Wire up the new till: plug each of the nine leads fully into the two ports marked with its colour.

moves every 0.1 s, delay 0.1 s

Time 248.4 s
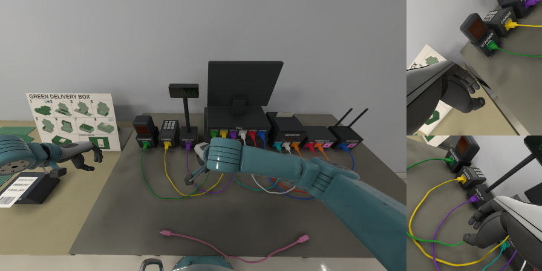C545 R501608317503600501467500594022t516529624i522565625m504565625e579581290 L399609319496600500488500401021t516471624i521435625m504435625e366536234 E500546

R500500500500500499500
hold
hold
B499499500
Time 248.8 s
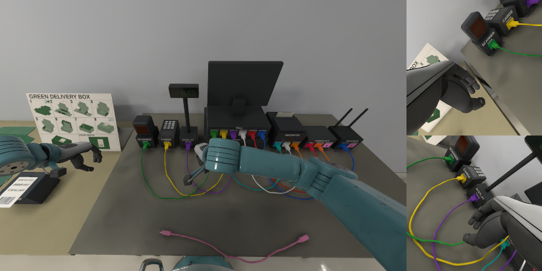C545 R501608317504600501467500594022t516529624i522565625m504565625e578581290 L399609319496600500488500401021t516471624i521435625m504435625e366535234 E500546

B496495500
B492488500
B486479499
B479471499
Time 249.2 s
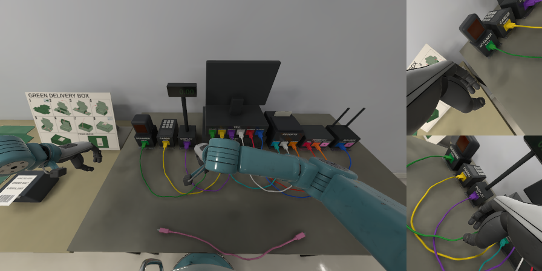C545 R501608317505600501467501594022t516529624i522565625m504565625e577581291 L399609319497600500488500401021t516471624i521435625m504435625e365535235 E500546

B474463499
B470457499
B467452499
B464449498
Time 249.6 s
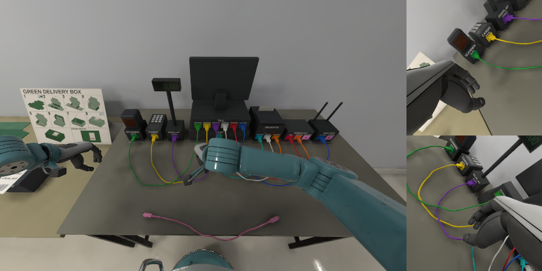C545 R501608317504600501467500594022t516529624i522565626m504565625e575581292 L399609319496600500488500401021t516471624i521435625m504435625e363535236 E500546

B463446498
B462446498
B463446499
B464448499
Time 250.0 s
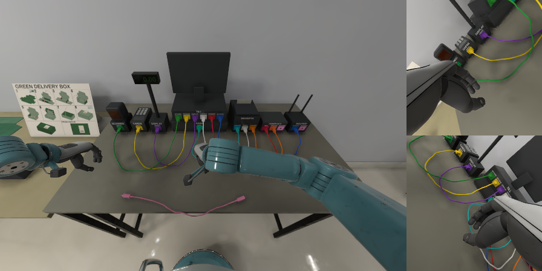C545 R501608317504600501467500594022t516529624i522565625m504565625e575581292 L399609319496600500488500401021t516471624i521435625m504435625e362535236 E500546

B467452499
B470457499
B474463499
B479470499
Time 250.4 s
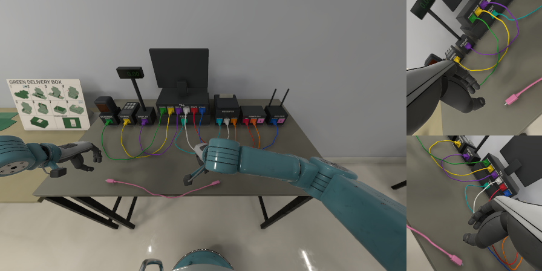C545 R501608317504600501467500594022t516529624i522565625m504565625e576581292 L399608319496600501488500401021t516471624i521435625m504435625e363535236 E500546

B485478499
B491486499
B496495500
hold
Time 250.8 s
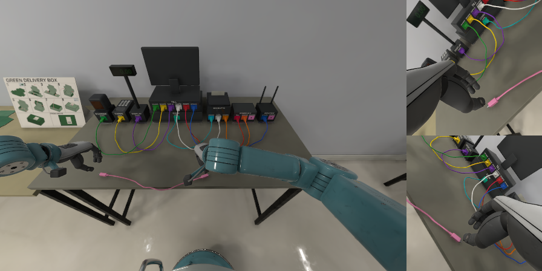C545 R501608317504600501467500594022t516529624i522565625m504565625e577581291 L399608319496600501488500401021t516471624i521435625m504435625e365535234 E500546

hold
hold
hold
hold
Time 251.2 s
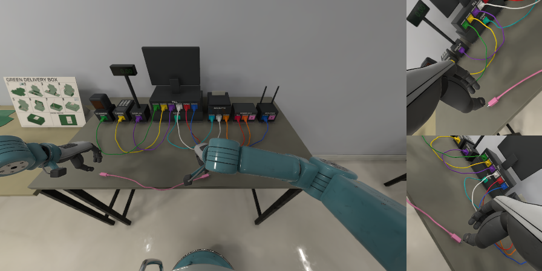C545 R501608317504600501467500594022t516529624i522565625m504565625e578581290 L399609319496600500488500401021t516471624i521435625m504435625e365535234 E500546

hold
R501515500 L500515500
R502531500500499501500 L501530500
R502536500 L501536500
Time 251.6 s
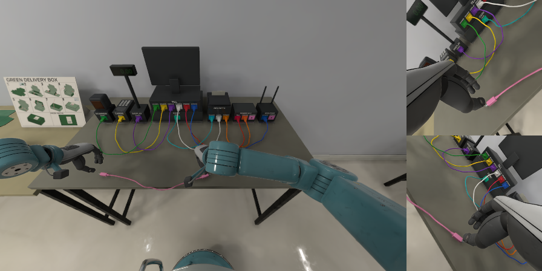C545 R501613317504600501467501594022t516529624i522565625m504565625e578582290 L399613319496600500488500401021t516471624i521435625m504435625e365537234 E500546

R501532500 L500532500
R501524499 L500524499
R501517499 L500516499
R500508500 L500508500
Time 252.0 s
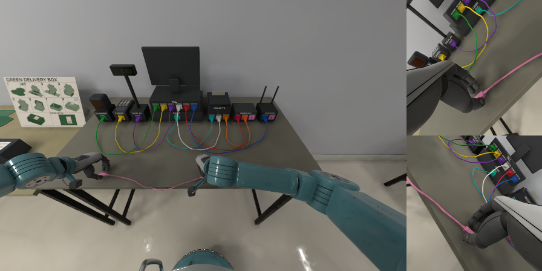C545 R502625317504600501466500594022t516529624i522565625m504565625e581587284 L399625319496600500488500401021t516471624i521435625m504435625e366547236 E500546

hold
R500501500
hold
Rt500502500i500497500m500498500 Lt499499501i500501501m500503500
Rt500505500i500495500m500495500 L500500500t500496500i500503500m500505500
R500500500 Li500504500m500505500
